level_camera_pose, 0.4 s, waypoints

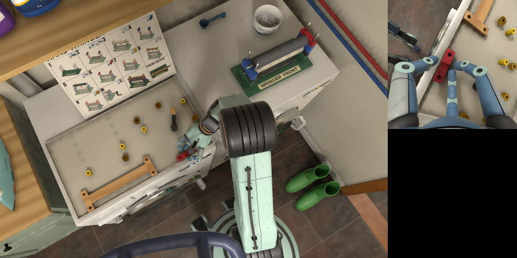R -35 1078 245, -49 82 -30, -52 0 85, 26, tips 0 -39 146, 10 6 146, -10 5 146. Base. Camera 1125, 0 96 29, 100 0 0
R491769311451582470448500585026t500500500i500500500m500500500 B500500500

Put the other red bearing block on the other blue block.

R491773312451582470448500585025
